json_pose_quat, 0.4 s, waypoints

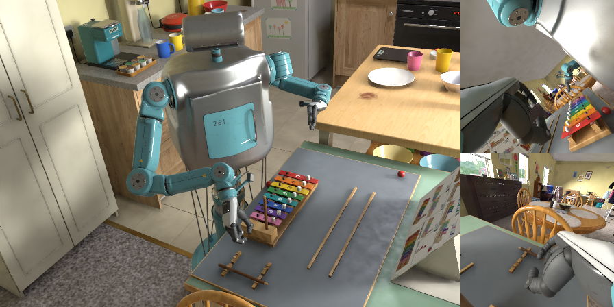R 527 -114 96, 41 39 -82, 70 -72 1, 11, tips 18 29 106, 18 66 107, 6 43 74. L 159 321 182, 59 -49 -64, -49 41 -76, 19, tips 16 -23 106, 17 -71 108, 7 -44 74. Base. Camera 1516 -466 1098, -80 26 -54, 37 93 -9
{"right": {"position": [0.527, -0.114, 0.096], "rotation": [0.107, -0.885, -0.359, -0.276], "gripper": 0.011, "thumb": [0.018, 0.029, 0.106], "index": [0.018, 0.066, 0.107], "middle": [0.006, 0.043, 0.074]}, "left": {"position": [0.159, 0.321, 0.182], "rotation": [0.180, -0.384, 0.821, -0.381], "gripper": 0.019, "thumb": [0.016, -0.023, 0.106], "index": [0.017, -0.071, 0.108], "middle": [0.007, -0.044, 0.074]}, "base": [0.000, 0.000, 0.000]}

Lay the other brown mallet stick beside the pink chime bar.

{"right": {"position": [0.572, -0.174, 0.091], "rotation": [0.011, -0.946, -0.323, -0.030], "gripper": 0.012, "middle": [0.006, 0.044, 0.073]}, "left": {"gripper": 0.020}}
